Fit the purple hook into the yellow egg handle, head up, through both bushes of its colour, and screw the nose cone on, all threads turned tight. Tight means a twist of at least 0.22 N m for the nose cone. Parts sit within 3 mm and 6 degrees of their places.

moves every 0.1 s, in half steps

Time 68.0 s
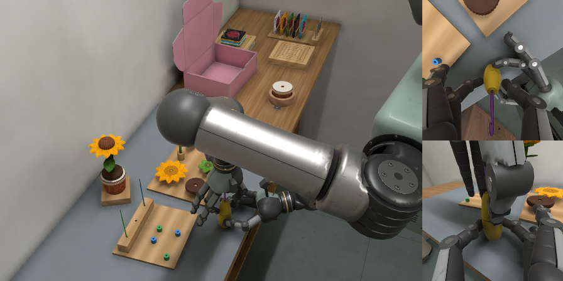C540 R505755476402517487487499599028t500476644i523578645m500522646r477578645e646728463 L503746476500600500586500551033t500526645i523418643m500476647r477416643e485628419

L500498500500392500500t500501500i500491495r500493495
L501498501500392500500i500485491m500499500r500488492
L501498501500392500500i500483489m500501500r500482487e495522494
L500498500500392500500t500497500i500486490m500504500
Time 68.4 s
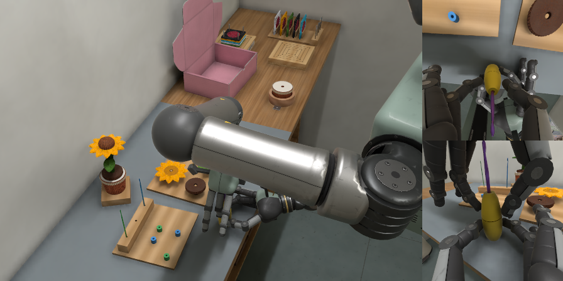C540 R505755476402517487487499599028t500476644i523578645m500522646r477578645e646728463 L503746476500600500523500597035t500527645i523405636m500475647r477405636e483634417

L501500499500392500500t500496500m500505500
L501500499500412500500t500496500m500505500
L500498500500444500500t500496500m500501500
Lt500497499m500507498r500498498
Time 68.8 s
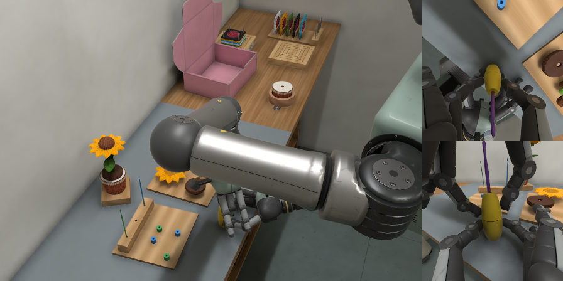C540 R505755476402517487487499599028t500476644i523578645m500522646r477578645e646728463 L502746476500600500461500592029t500524645i523397629m500478647r477399631e482638415

L503498500500504500500t500492497i500503503m500515494r500501501
L503500500500538500500t500487495i500507506m500523490r500505504
Rm500478491 L503500500500578500500i500508506m500522491r500507506e504476507
L503498500500600500500t500486496i500507506m500522492r500508506
